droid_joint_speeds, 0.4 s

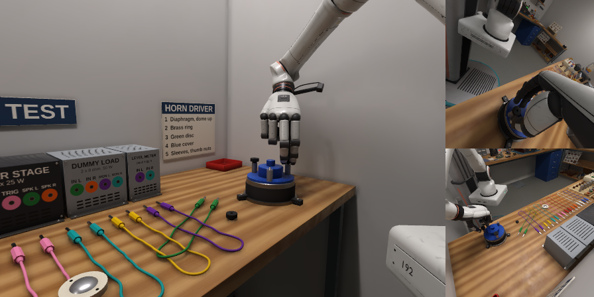R joints 72 34 82 -23 119 168, 261 -451 917, -1 1 -100, 22 98 1, 32, tips 22 40 176, 34 93 178, 9 93 178, -14 57 94, -30 55 85. Torso joints 465. Base. Camera 422 260 1038, 4 -99 -14, -100 -4 0

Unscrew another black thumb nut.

[0.00, 0.00, 0.00, 0.00, 0.00, 0.00, 0.88, 0.000, 0.018, 0.000, 0.000, -0.015, 0.000, 0.000, -0.016, 0.000, 0.000, 0.000, 0.000, 0.000, 0.000, 0.000, 0.000, 0.000, 0.000, 0.000]
